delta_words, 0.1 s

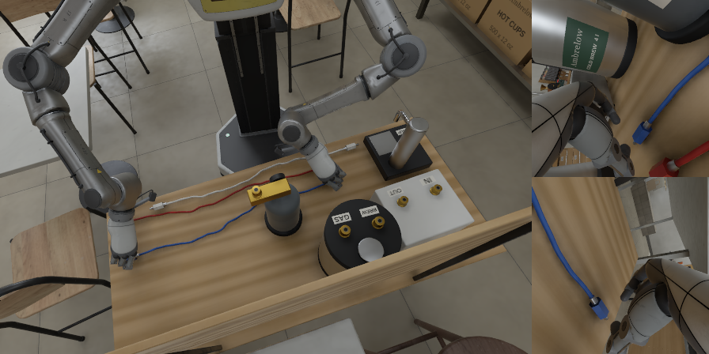R -499 871 207, -54 82 -20, 35 0 -94, 21, tips 15 25 122, 17 77 123, 7 47 80, -11 44 71. L 153 871 451, 54 82 20, -36 0 93, 20, tips 15 -25 122, 17 -77 123, 7 -47 80, -11 -43 71. Base. Camera 917, -7 88 46, 100 8 0

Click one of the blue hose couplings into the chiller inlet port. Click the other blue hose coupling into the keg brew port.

R right 1 down 19 near 1 open 1t500500500i500500500m500500500r500500500 L down 18 away 1 cw 1 open 1t500500500i500500500m500500501r500500500
